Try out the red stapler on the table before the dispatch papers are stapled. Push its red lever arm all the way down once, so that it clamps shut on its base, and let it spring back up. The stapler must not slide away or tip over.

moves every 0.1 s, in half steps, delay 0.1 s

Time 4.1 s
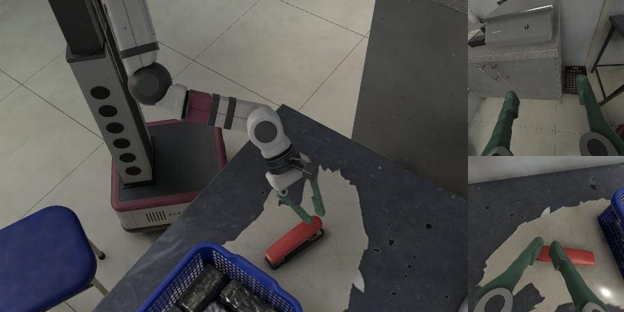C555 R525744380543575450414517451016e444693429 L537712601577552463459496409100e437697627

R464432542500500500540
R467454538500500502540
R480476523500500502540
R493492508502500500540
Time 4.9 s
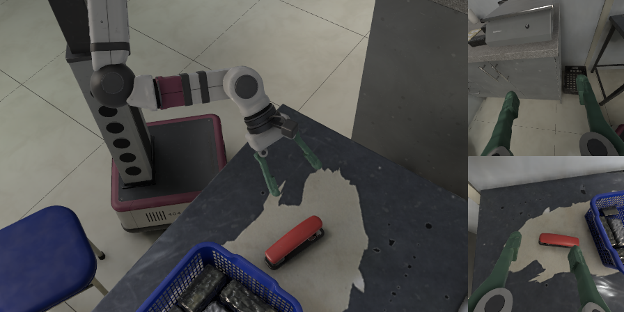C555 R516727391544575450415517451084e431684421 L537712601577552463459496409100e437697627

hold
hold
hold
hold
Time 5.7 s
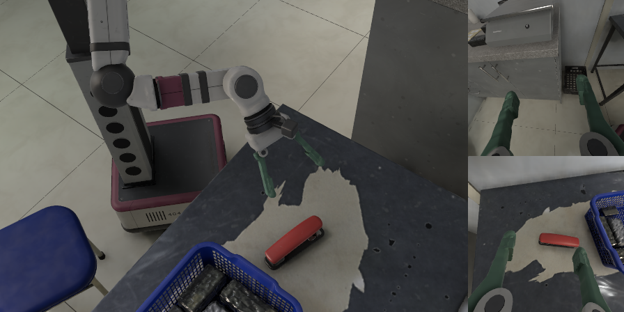C555 R516727391544575451415517451100e431684421 L537712601577552463459496409100e437697627

hold
hold
hold
hold
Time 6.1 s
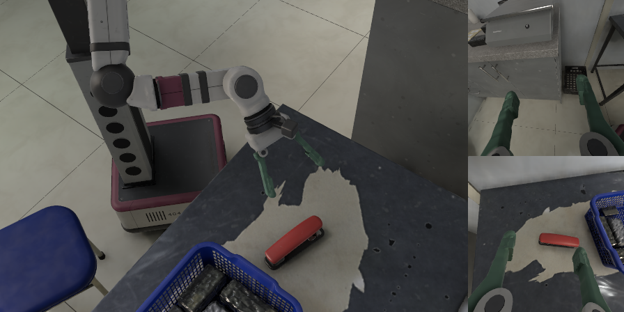C555 R516727391544575451415517451100e431684421 L537712601577552463459496409100e437697627

done
